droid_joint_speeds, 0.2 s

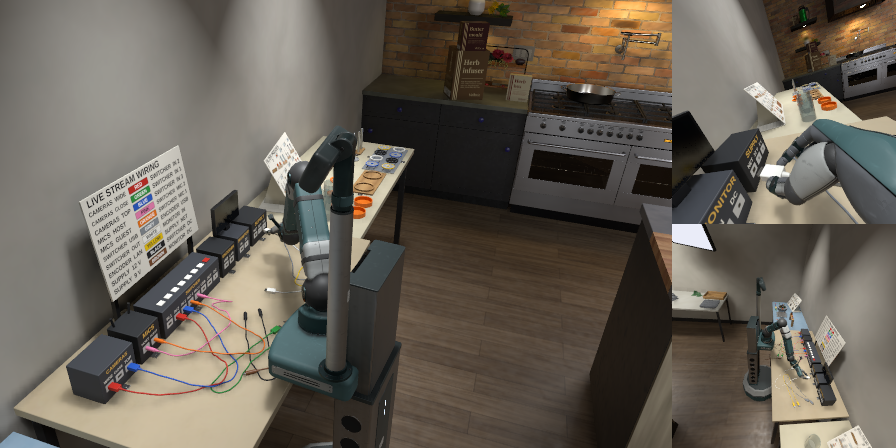R joints 50 35 119 -39 69, 487 -458 989, 84 -13 -53, -15 -99 0, 7, tips 16 31 124, 16 62 125, 6 45 63. Torso joints 647. Base. Camera -456 1173 2043, 33 -81 -48, -92 -39 3

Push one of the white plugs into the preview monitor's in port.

[-0.10, -0.05, -0.23, 0.28, 0.00, 1.00, -0.001, 0.028, -0.010, 0.004, -0.026, -0.010, 0.000, 0.000, 0.000, 0.000, 0.000, 0.000, 0.00]
